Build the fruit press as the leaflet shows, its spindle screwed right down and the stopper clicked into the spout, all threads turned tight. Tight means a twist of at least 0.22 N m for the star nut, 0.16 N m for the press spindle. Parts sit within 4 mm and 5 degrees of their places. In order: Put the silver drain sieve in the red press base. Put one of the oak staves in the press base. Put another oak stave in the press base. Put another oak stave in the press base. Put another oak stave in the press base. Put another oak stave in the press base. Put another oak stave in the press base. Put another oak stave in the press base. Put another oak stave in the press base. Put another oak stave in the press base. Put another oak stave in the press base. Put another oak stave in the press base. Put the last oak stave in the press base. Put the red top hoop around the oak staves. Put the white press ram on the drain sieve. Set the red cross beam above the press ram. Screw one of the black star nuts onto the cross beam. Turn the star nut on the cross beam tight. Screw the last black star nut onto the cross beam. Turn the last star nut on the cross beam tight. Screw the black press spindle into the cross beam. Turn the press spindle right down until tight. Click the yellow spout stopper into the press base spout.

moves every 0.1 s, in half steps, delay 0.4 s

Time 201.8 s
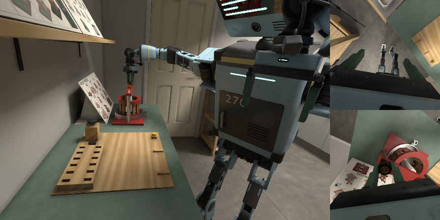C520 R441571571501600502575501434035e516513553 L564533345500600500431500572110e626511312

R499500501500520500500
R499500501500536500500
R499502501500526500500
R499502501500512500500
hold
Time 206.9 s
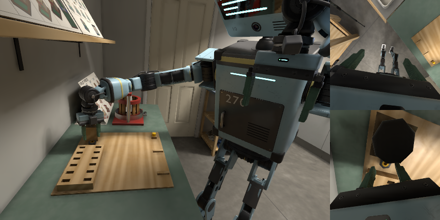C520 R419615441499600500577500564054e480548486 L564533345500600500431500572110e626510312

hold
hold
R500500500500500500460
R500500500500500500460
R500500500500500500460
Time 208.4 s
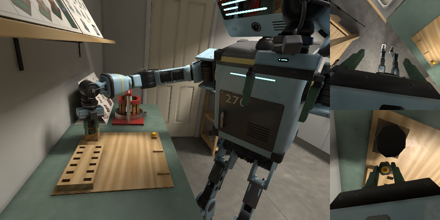C520 R419604441499600500576501565034e480545488 L564533345500600500431500572110e626510312

R545452576500404500500
R545458573499402499500
R543462569500402497500
R541464569501402499500
R539464568500402500500
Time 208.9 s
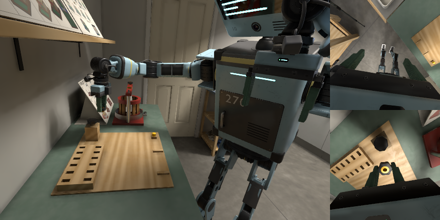C520 R429582457498600500507501600034e482535510 L564533345500600500431500572110e626511312

R541464566499404499500
R541464566499404499500
R539462568500404500500
R539462568500404500500
R541462569501404499500e548480548
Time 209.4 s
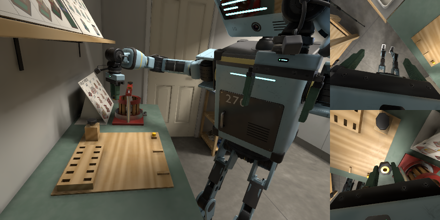C520 R440571475500600499425500566034e491528530 L564533345500600500431500572110e626511312

R542462570501404499500e551484545
R543460572500406500500
R543458575500408500500
R529462569501418499500
R504468554500436500500
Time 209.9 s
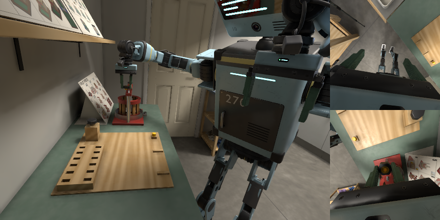C520 R451560494501600500402501481034e504521544 L564533345500600500431500572110e626511312

R475484532500448500500e499492499
R447502511500450500500
R446522499501458501500
R469540496501474501500
R490536498501488501500
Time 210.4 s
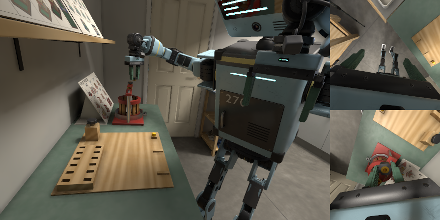C520 R457550511501600500440501420034e517517554 L565533345500600500431500572110e626511312

R500516500
hold
hold
hold
hold
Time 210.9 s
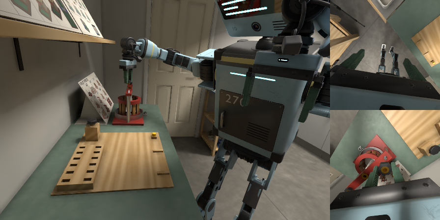C520 R449557512501600502463502407034e512517551 L564533345500600500431500572110e626510312

R504520496
R507540493
R506544495499500501500
R503540497
R501534499
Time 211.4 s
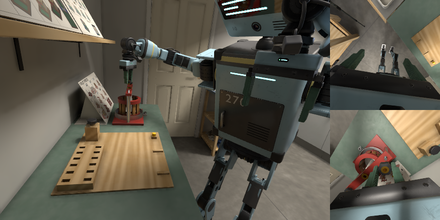C520 R449558512501600502463502407034e512517551 L564533345500600500431500572110e626510312

R500526500
R500514500
R500504500
hold
hold
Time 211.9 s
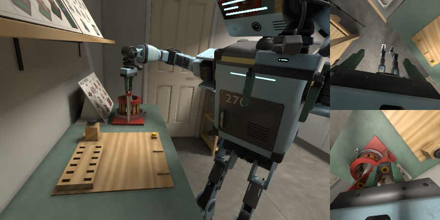C520 R450569511500600501463501407034e514516552 L564533345500600500431500572110e626510312

R500504500500546500500
R500504500500592500500e500504500
R500504500500608500500
R499504499500608500500
R499504499500610500500
R497504500500610500500
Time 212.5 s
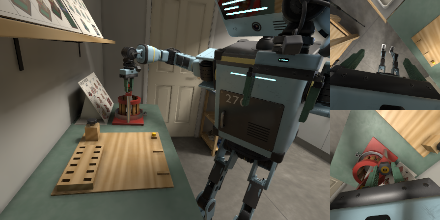C520 R450569511500600501451501413034e514516552 L564533345500600500431500572110e626510312

R497504500500610500500e500502500
R497504500501610501500
R497504500500610500500
R497504500500610500500e500500500
R497504500500610500500
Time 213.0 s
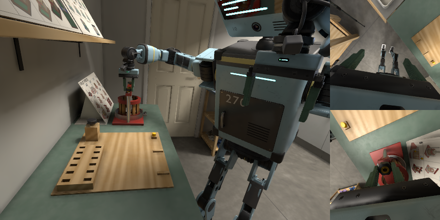C520 R450569511500600501400500496034e514515552 L565533345500600500431500572110e626510312

R497504500500610500500
R499504501500610500500e500500500
R499504501500610500500
R499504501501610499500
R499504501500610500500e500500500
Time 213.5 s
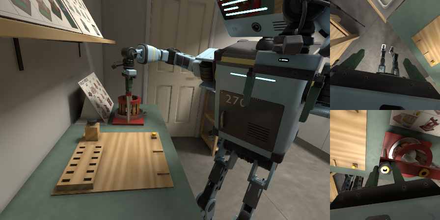C520 R450569511500600501454499589034e514515552 L565533345500600500431500572110e626511312

R499504501501610501500
R499504501501610499500
R499504501500610500500
R499504501500610500500e501502501
R500504503501610499500
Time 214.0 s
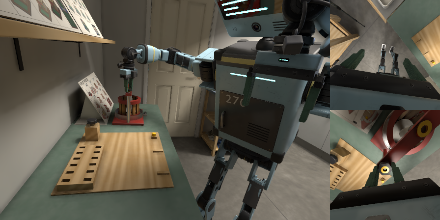C520 R450569511500600501552499586034e514515552 L565533345500600500431500572110e626511312

R500504503501610499500
R500504503500610500500
R500504503501604499500e500502500
R499504501501566499500
hold
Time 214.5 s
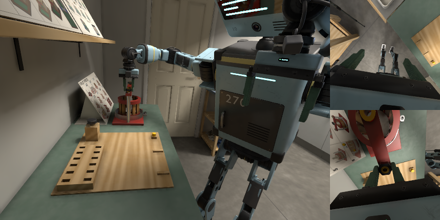C520 R450569511500600501600500500034e515515552 L565533345500600500431500572110e626510312

hold
hold
R500504503500502500514
hold
hold
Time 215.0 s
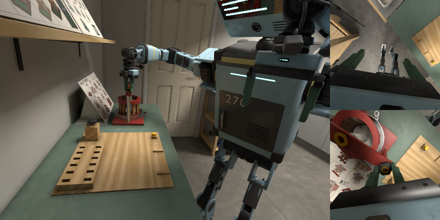C520 R450570511500600501583501444034e515514552 L565533345500600500431500572110e626511312

hold
R501498499501492499500
R499498499500452500500
R499500499500408500500
R500500500500388500500
R500500500500384500500e497508500
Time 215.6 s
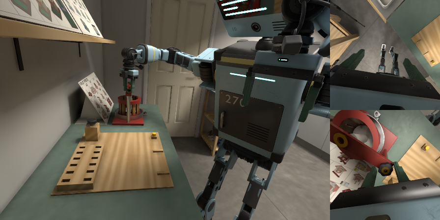C520 R450570511500600501582501443048e515514552 L564533345500600500431500572110e626511312

R500500500500384500500
R500500500500386500500
R500502500500386500500
R500500500500384500500
R500500500500384500500e501504501
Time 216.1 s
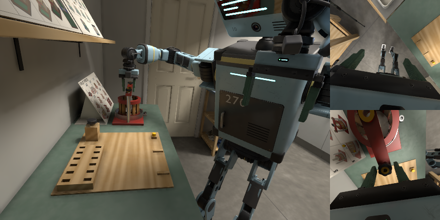C520 R450570511500600501598500519048e515515552 L564533345500600500431500572110e626511312

R500500500500384500500
R500500500500384500500
R500500500501386499500e496508498
R500500500500386500500
R499500499499384499500
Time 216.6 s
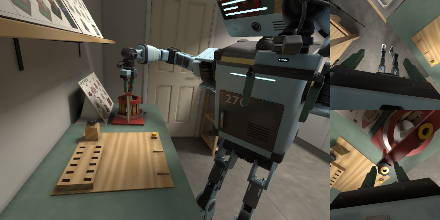C520 R450570511500600501528499596048e515515552 L564533345500600500431500572110e626510312

R500500500499384499500
R500500500500384500500
R500500500500386500500e501506501
R500500500500386500500
R499500499500384500500
